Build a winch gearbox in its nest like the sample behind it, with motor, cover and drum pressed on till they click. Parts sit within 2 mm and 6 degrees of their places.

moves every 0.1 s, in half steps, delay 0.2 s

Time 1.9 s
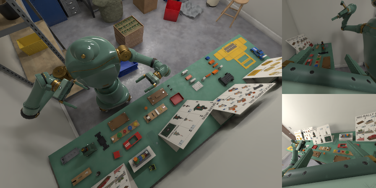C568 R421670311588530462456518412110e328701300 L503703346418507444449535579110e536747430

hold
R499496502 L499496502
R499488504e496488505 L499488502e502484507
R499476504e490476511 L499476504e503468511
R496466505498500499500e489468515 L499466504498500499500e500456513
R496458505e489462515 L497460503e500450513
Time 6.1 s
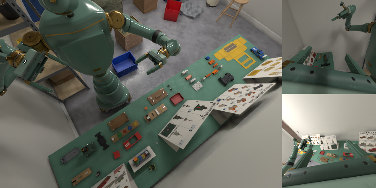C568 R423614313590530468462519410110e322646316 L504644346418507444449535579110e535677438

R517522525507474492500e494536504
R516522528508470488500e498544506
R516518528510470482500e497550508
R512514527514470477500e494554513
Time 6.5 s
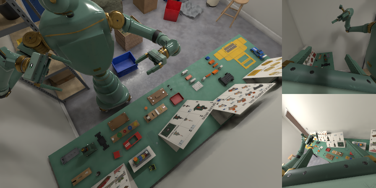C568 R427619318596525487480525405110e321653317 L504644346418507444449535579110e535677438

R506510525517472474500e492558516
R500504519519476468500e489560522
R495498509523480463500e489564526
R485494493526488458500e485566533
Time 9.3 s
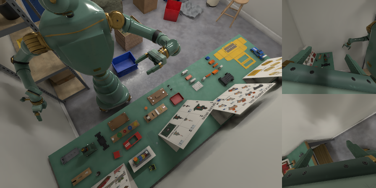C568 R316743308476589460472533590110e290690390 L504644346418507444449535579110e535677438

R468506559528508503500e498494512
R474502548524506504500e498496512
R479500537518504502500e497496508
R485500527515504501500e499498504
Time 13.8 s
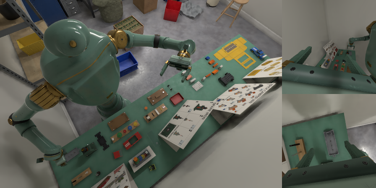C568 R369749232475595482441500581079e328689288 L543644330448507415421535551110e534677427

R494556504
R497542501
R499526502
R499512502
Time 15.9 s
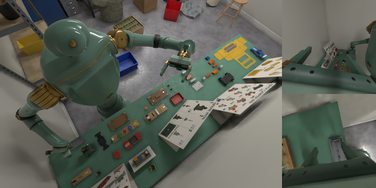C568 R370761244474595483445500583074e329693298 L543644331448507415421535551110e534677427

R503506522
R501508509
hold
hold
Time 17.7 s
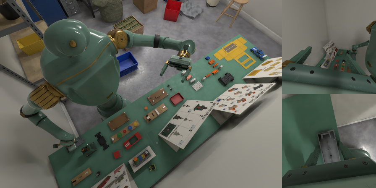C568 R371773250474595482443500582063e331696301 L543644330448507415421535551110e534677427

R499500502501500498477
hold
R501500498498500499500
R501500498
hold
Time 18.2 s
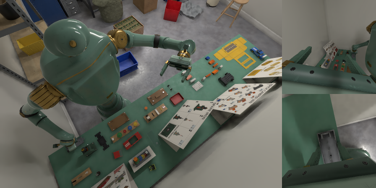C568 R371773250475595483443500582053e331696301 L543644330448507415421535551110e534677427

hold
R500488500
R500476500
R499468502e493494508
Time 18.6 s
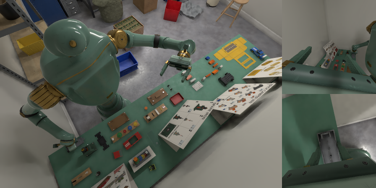C568 R371772250475595482443500582053e331696301 L543644330448507415421535551110e534677427

R502462507e494494511
R513448519e498498514
R532440532500504500500
R556456546502506501500
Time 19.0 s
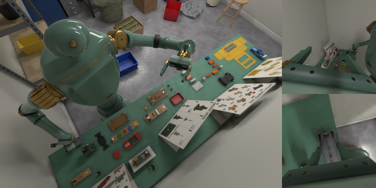C568 R372763252475595482443501582053e329694303 L543644330448507415421535551110e534677427

R577478555502508501500
R587492561500508500500e580570537
R592498560500508500500
R592500560500508500500
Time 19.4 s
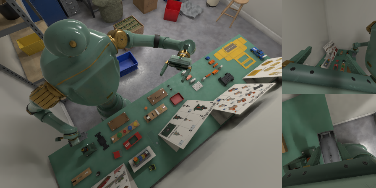C568 R384757261474595483447500585053e335701307 L543644330448507415421535551110e534677427

R586498558500508500500
R571498547500506500500
R552500534502504501500
R525500519
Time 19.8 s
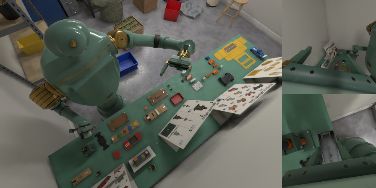C568 R403757273473595484452501588053e355714318 L543644330448507415421535551110e534677427

R508500507501502498500
hold
hold
R506498500500490500500
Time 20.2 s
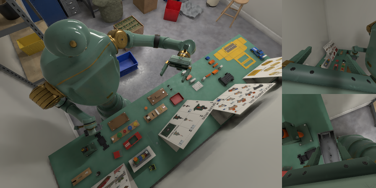C568 R409757277473595486453500588053e363716323 L543644330448507415421535551110e534677427

R515498501500480500500
R523500499500470500500
R529500501500464500500
R532498500500462500500
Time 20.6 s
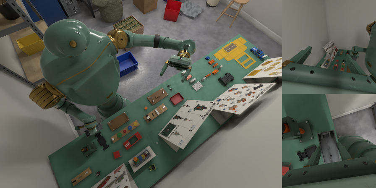C568 R411757277475595483445500583053e362716321 L543644330448507415421535551110e534677427

R532498500500462500500e493502451
R531500502500462500500
R531500502500462500500
R533498502501462498500
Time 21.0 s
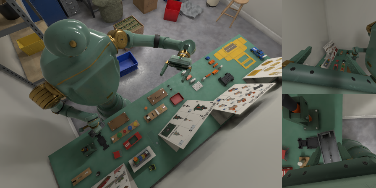C568 R417757277480595476424500565053e361717312 L543644330448507415421535551110e534677427

R533498502501462498500
R531498502500462500500
R531498502500462500500
R530498504500462500500
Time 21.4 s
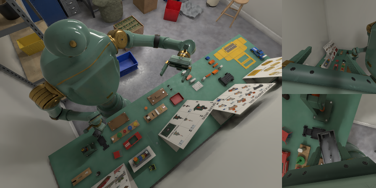C568 R424757277487595471409500541053e360717302 L543644330448507415421535551110e534677427

R530500506500462500500
R527500507501462498500
R527498507501462498500
R527498509500462500500
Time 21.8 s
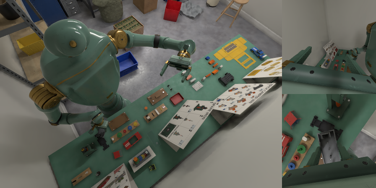C568 R431757278495595469401500514053e362717293 L543644330448507415421535551110e534677427

R527498509500462500500
R525498508500462500500
R524498510502462501500
R524498510502462501500
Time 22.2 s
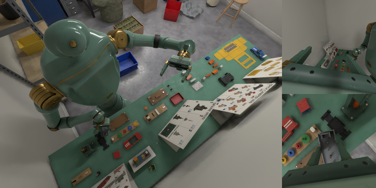C568 R436757280505595469401500486053e364715284 L543644330448507415421535551110e534677427

R522498511501462498500
R521500513501462498500
R521500513500462500500
R522498511500462500500
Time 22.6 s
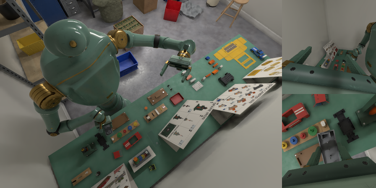C568 R442757282514595472411500455053e366712274 L543644330448507415421535551110e534677427

R521498513500462500500
R518498515501460498500
R518498516500460500500
R518498515500462500500
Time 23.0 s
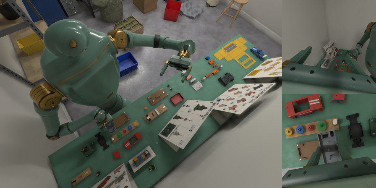C568 R446757285521595477427500432053e369710268 L543644330448507415421535551110e534677427

R518498516500462500500
R516498516500462500500
R516500516500462500500
R515500518502462501500
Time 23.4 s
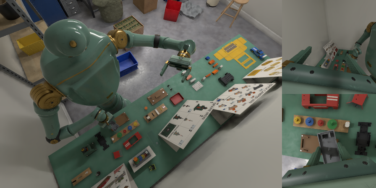C568 R450756288527595483449499414053e372708263 L543644330448507415421535551110e534677427

R515498518503462499500
R513498517501462498500
R513498517500462500500
R513500517500462500500
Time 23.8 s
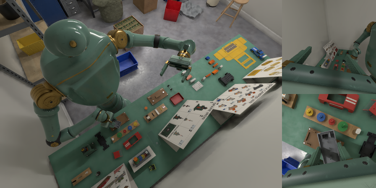C568 R453756291530595491472500404053e374706260 L543644330448507415421535551110e534677427

R515500518500462500500
R513498517500462500500
R513498519500462500500
R513498517500462500500
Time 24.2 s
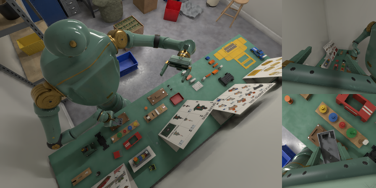C568 R457756295531595501504500400053e379704256 L543644330448507415421535551110e534677427

R513500517500462500500
R513500517500462500500
R513504519500462500500
R511508516500462500500e520500498
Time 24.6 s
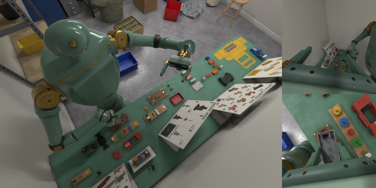C568 R459757298530595508528499404053e382703254 L543644330448507415421535551110e534677427

R511514516500464500500
R508524513500472500500
R506530508500480500500
R503524503
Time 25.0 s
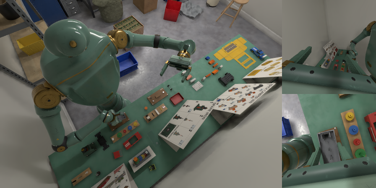C568 R462760302526595516554500416053e388702253 L543644330448507415421535551110e534677427

R502512501
R500504500
hold
hold
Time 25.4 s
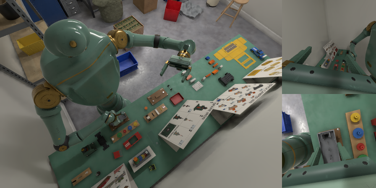C568 R462764303525595517558500418053e389703254 L543644330448507415421535551110e534677427

hold
R497500501
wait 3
R501510492
R501518485
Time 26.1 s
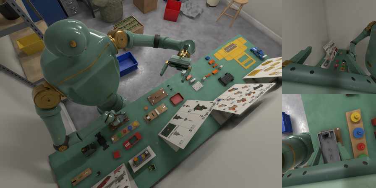C568 R462764303525595517558500418053e388703254 L543644330448507415421535551110e534677427

R500518487
R500512494
R499510497
R500510500
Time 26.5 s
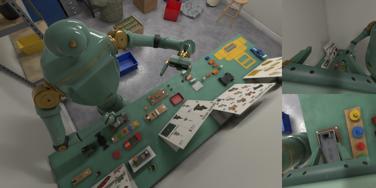C568 R462767300525595517558500418053e388703254 L543644330448507415421535551110e534677427

R500512500
R500514500503500499500
hold
hold
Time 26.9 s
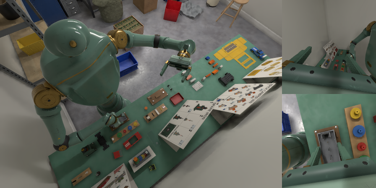C568 R463770300525595517558500418053e388703254 L543644330448507415421535551110e534677427

hold
hold
hold
R497500501500500500515
R497500501500500500513
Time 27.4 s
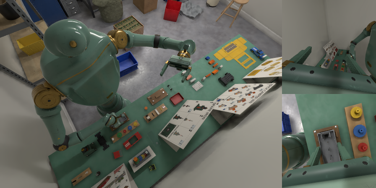C568 R463770300526595518558500418053e387703254 L543644330448507415421535551110e534677427

hold
hold
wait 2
R500488500
R500474500
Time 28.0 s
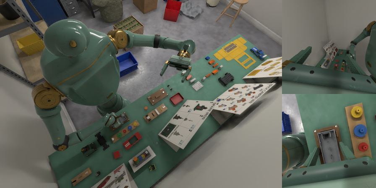C568 R462770300526595518558500418066e387703254 L543644330448507415421535551110e534677427

R500460500
R500448500
R500426500
R497406501e514476477
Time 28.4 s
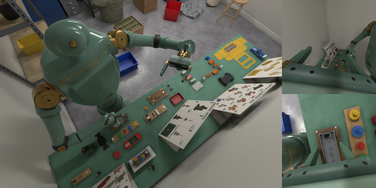C568 R462764300526595518558500418066e388701252 L543644330448507415421535551110e534677427

R497398501e519472475
R497400501e528468473
R497416501e529470476
R500436500499498502500e525476481
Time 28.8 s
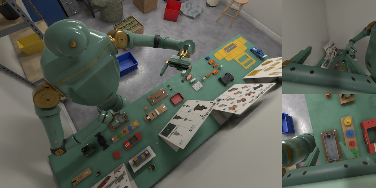C568 R462744300526595518557500418066e391695246 L543644330448507415421535551110e534677427

R500466500
hold
hold
hold
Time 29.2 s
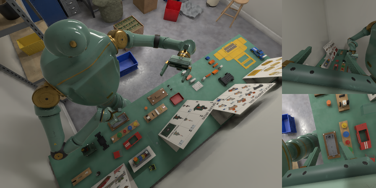C568 R462733300525595518558500419066e394692244 L543644330448507415421535551110e534677427

B500501500
R500498500 B501505501
B501511503
B501517504
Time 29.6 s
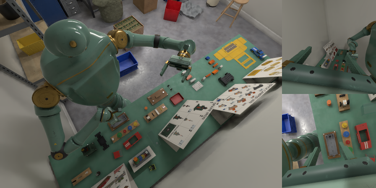C568 R463733301525595518558500419066e395692244 L543644331448507415421535551110e534677427

B502522505
B502527506
B503533508
B503538509
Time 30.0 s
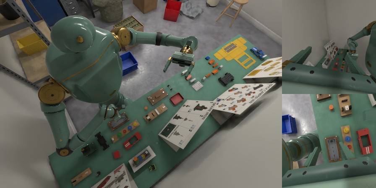C568 R469733307525595518559500419066e401692248 L549644338450507414420535550110e538677433

B503542510
B504546511
B504549511
B504552512
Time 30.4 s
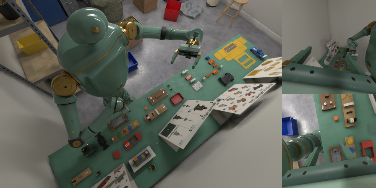C568 R482733320524595519561500421066e414692258 L561644353452507413419535547110e547677447

B504555513
B504557513
B504558513
B504558514
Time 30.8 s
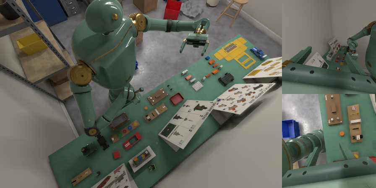C568 R499733338524595520564500423066e434692274 L577644374455507411417535544110e559677467

B505558514
B505558513
B504557513
B504555513
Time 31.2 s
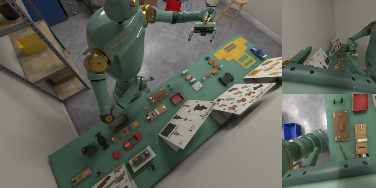C568 R520733361523595521568500426066e459692296 L596644401459507409415535541110e575677495

B504553512
B504550511
B503546511
B503542510
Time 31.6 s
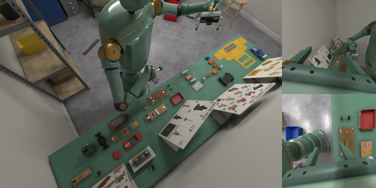C568 R536733381522595522570500429066e477692314 L611644423462507408414535538110e586677517

B503538509
B503533508
B502528507
B502523505
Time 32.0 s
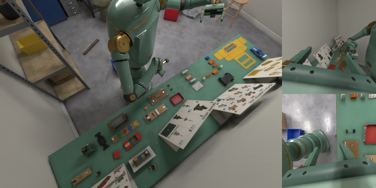C568 R547733396521595522572500431066e490692327 L620644440465507407413535535110e593677533

B502518504
B501512503
hold
hold
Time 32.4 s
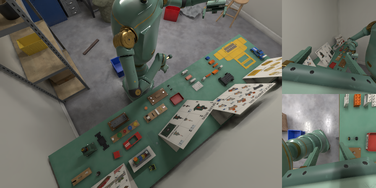C568 R552733402521595522573500432066e496692333 L625644448466507406413535534110e596677540

hold
hold
hold
hold
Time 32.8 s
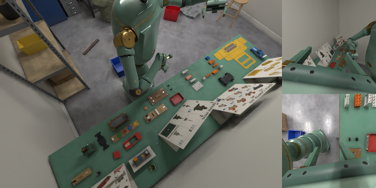C568 R552733403521595523573500432066e497692334 L625644448466507406413535534110e597677541

hold
hold
R501500498500502500500
R507500492502510501500
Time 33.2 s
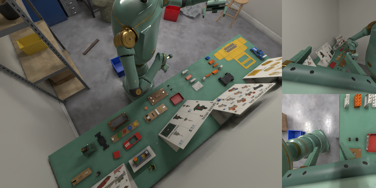C568 R552733403521595523573500432066e497692334 L625644448466507406413535534110e597677541

R513502479501522503500e487506500
R521506463503534503500e480512504
R526508446504548506500e472514503
R529512425504562508500e465514503
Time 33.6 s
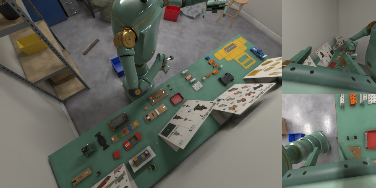C568 R555734398523595521562502422066e494693334 L625644448466507406413535534110e597677541

R525516405506574508500e456514505
R517520385505584510500e448514504
R504524367504594512500e443512506
R487528348504602512500e439508507
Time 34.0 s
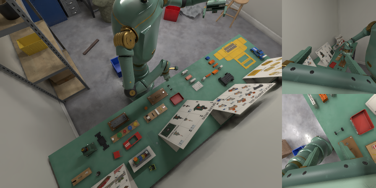C568 R560737379525596512514509401066e485696335 L625644448466507406413535534110e597678541

R467530333502610513500e432506507
R441528321500616513500e430502506
R415526316498618514500e429496506
R390520316494620513500e430492506
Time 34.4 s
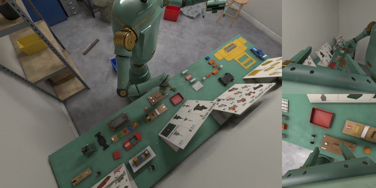C568 R553743345519598497439509421066e472697336 L625644448466507406413535534110e597677541

R371512324490618511500e432486507
R354502336488616511500e434482508
R345492352486608510500e439478507
R338482371484598511500e442472504
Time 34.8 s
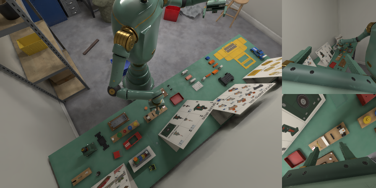C568 R527746308501599483400500495066e457694338 L625644448466507406413535534110e597677541

R340476392482586511500e444468503
R348470412481574513500e448466504
R363468431484562511500e457468503
R381464446484550511500
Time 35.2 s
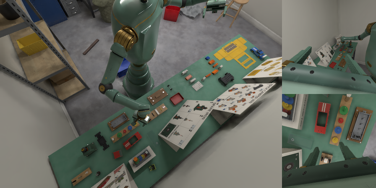C568 R497742287483596478414497551066e447689338 L625644448466507406413535534110e597677541

R403466457486540510500
R426470469489530507500
R449480481492520506500e486482498
R473488491496510505500
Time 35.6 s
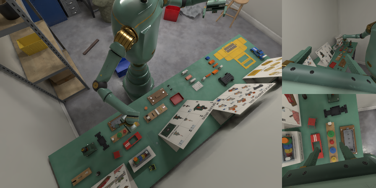C568 R472735275468592476439499579066e438683339 L625644448466507406413535534110e597677541

R491494495497504501500
R498498499
hold
hold
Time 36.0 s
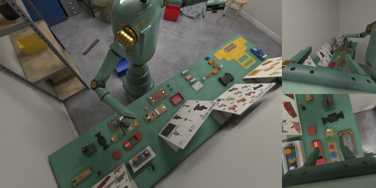C568 R469733274466591476443501582066e437681339 L625644448466507406413535534110e597677541

R500522500502500501491
R500546500500500500476
R500568500
R502580501500500500485
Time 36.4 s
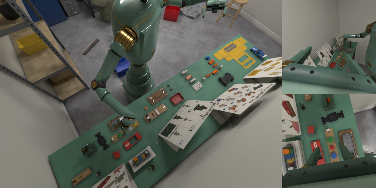C568 R469736274465591476443500582045e437681339 L625644448466507406413535534110e597677541

R502588501
R501586498498500499497
R500570500
R499552502
